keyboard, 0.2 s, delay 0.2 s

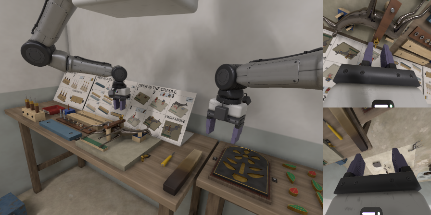R 201 226 472, 0 100 0, 72 0 -69, 70. L -201 281 835, 0 100 0, -96 0 29, 22. Base. Camera 467, 2 31 95, 100 -6 0

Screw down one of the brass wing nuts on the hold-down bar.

L> d1 f20 w5 e1
